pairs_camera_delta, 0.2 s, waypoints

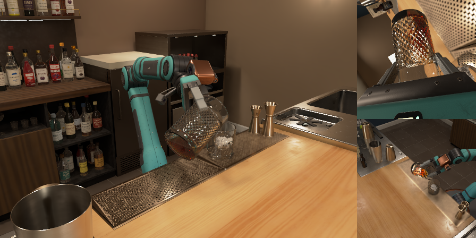R 62 3 749, 27 70 -66, 8 67 74, 93. Camera 392, 0 -94 -34

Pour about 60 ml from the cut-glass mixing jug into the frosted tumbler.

position x=+0 y=-1 z=+0 rotation rx=-1.2 ry=-0.3 rz=+0.8 grip=-10
